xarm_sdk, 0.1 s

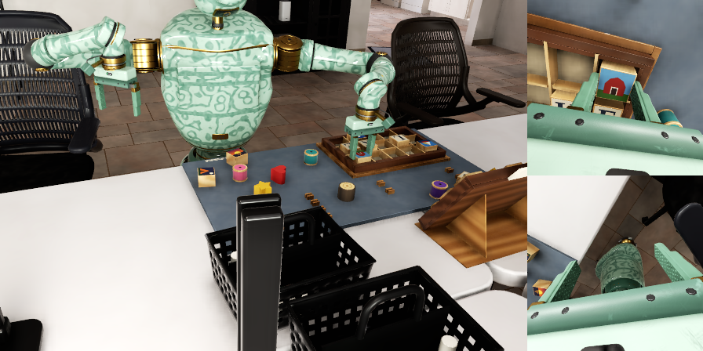R 397 -303 195, 1 -1 -100, -51 -86 0, 110. L 497 408 60, 0 0 -100, 22 -98 0, 47. Base. Camera 1687 -102 681, -86 15 -49, 16 99 3
right.set_servo_cartesian([396.9, -303.5, 195.0, 180.0, -0.5, -30.8])
right.set_gripper_position(850)
left.set_servo_cartesian([497.4, 408.0, 60.2, 179.9, -0.2, 12.5])
left.set_gripper_position(362)
base.move(0.0, 0.0, 0.0)

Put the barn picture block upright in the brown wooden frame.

right.set_servo_cartesian([396.8, -303.4, 195.0, 179.9, -0.5, -30.8])
left.set_servo_cartesian([497.0, 407.6, 58.8, 179.9, -0.2, 12.5])
left.set_gripper_position(478)
